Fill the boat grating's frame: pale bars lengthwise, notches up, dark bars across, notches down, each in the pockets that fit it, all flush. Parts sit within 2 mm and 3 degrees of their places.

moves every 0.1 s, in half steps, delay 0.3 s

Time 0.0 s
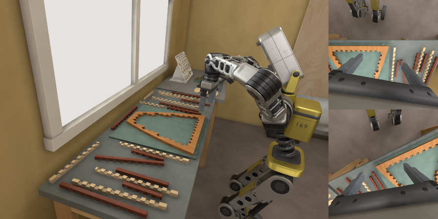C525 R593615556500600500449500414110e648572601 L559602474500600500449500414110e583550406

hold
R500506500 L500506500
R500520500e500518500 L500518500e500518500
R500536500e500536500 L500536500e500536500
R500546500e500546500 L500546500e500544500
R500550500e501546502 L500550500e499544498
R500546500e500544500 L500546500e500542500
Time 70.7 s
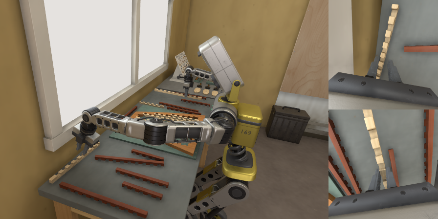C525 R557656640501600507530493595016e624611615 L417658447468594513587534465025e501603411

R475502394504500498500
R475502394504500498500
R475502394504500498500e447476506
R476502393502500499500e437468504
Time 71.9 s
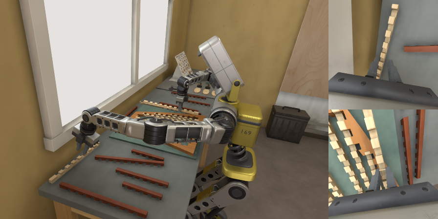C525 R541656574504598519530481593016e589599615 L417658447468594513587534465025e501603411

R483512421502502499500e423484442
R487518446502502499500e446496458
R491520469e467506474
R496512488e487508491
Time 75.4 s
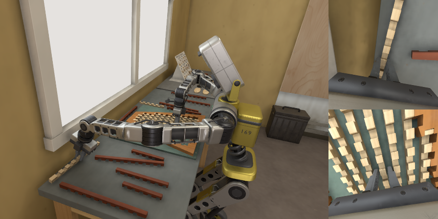C525 R535667543500600500530500595026e567602607 L413669448468594513587535465015e498609417

R495454507 L517462494
R484452535 L533438499499494498500
R470460566 L548432512498486496500
R459476589 L563448529498478492500
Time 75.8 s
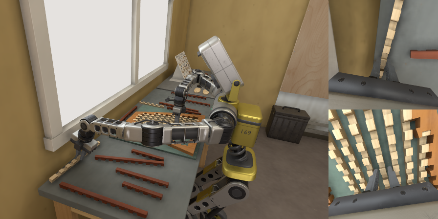C525 R534664543500600500530500595026e568602607 L414667448468594513587534465015e499608416

R454490596 L572472542498470487500
R453500599e534504515 L573490549497466486500e504470504
R454502601 L570498552499464485500
R453500599 L570500552500464487500
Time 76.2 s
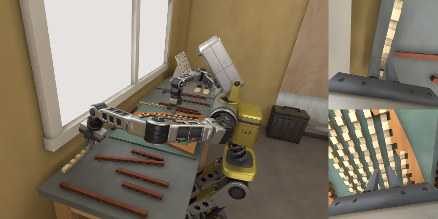C525 R527657559500600500530500595026e576600611 L426655452470595508592531476015e502600408

R453502599 L570500552500466487500
R453502599 L569500551502466486500
R453500599501502502500 L569500551505464487500
R453500599 L569500551505464487500
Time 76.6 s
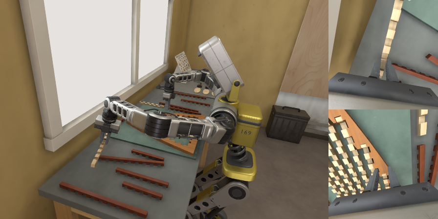C525 R518657580500600499530500595026e582601613 L442654463479598500598521502015e503595410

R452504597 L570500552505466487500
R457506588 L569500551505466488500
R462508577 L569500551505464488500e498484519
R471512554 L571500550507464488500
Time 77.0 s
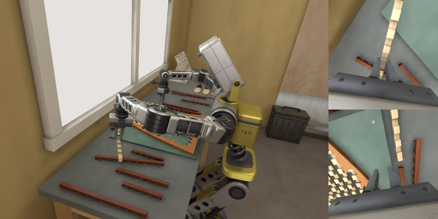C525 R508657602500600499531501595026e580603613 L457654473489599498595511528015e502593413

R481514534 L569500551508466489500
R492510515 L570500548508466489500
R497504504 L571500550508466489500
L571500550509464491500
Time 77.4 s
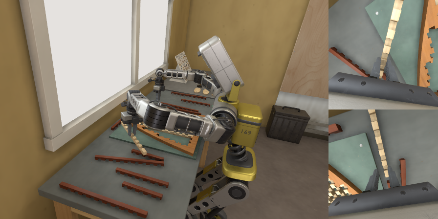C525 R501659617500600499531501595026e573604610 L473654484498600501585502552015e501590417

L571500550512464492500
L571498550512466492500
L571500550512466492500
L571502550512466492500e501484520
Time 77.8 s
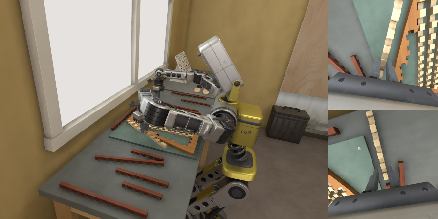C525 R500660618500600500531500595026e572605610 L488654495503600507568492573015e501589420

L570502548513466494500
L563506542511468495500
L553514536509472496500
L537522524505482497500
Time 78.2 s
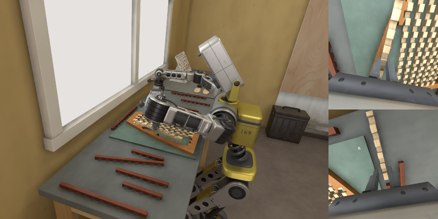C525 R500660618500600500531500595026e572605610 L504654505505598517547482587015e501587424

L517524512504492500500
L504516504
hold
hold
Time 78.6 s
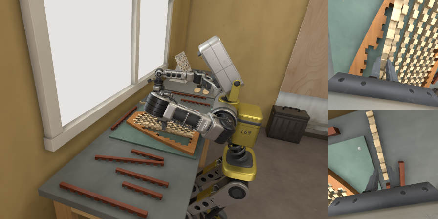C525 R500660618500600500531500595026e572605610 L514658512504597523531477592015e501585430

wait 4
R500502500 L501506497498500501500
R498506501 L501510497
R498510501 L504510498497500499500
R500514500 L506506499
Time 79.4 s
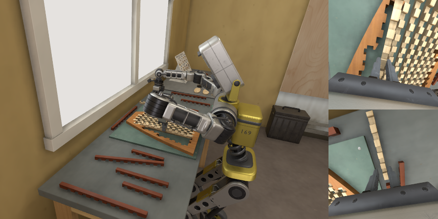C525 R500660618500600500531500595026e572605610 L514659512504597524531476592015e500586431

R500518500 L506506499498500496500
R500520500 L505508497499500494500
R500522500 L501508497
R502520499 L498506496498500496500
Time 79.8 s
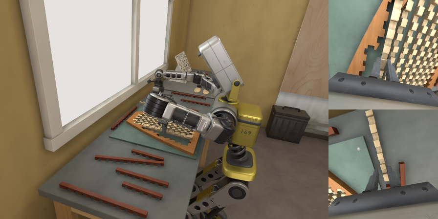C525 R500662618500600500531500595026e572606610 L515661512504597523531477592015e500586431

R502518499 L496504493497500499500
R500518500 L497504490494500501500
R498516501 L498506496484500503500
R497512499 L499508498473500509500
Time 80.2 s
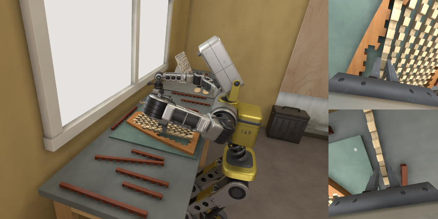C525 R500667618500600500531500595026e572608610 L515662511507597522530477593015e500588431

R499508498 L500512500470500511500
L501514502473500509500
R500502500 L501514502482500504500
R500502500 L501512502
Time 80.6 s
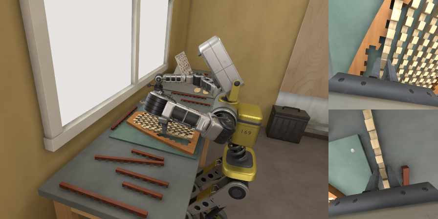C525 R500670618500600500531500595026e572609610 L515663511504599512530488594015e500586437

L501506502500500500500
L500502500
hold
hold
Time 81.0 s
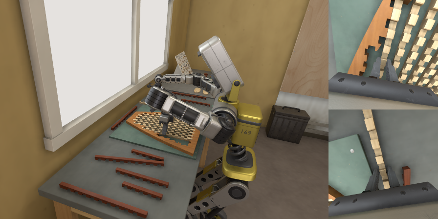C525 R500670618500600500531500595026e572609610 L515666511500600498530502595015e501585447

R500500500499500498475 L500500500500500500510
hold
hold
hold
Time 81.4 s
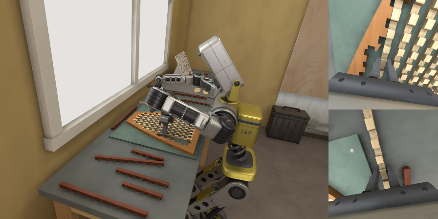C525 R500670618500600500531500595026e572609610 L515666511500600499530501595015e501585446

R500488500 L499488498
R500464500 L498464496
R504442485e510472502 L487452478502500504500
R514436460499500503500e517464507 L470460443502500508500
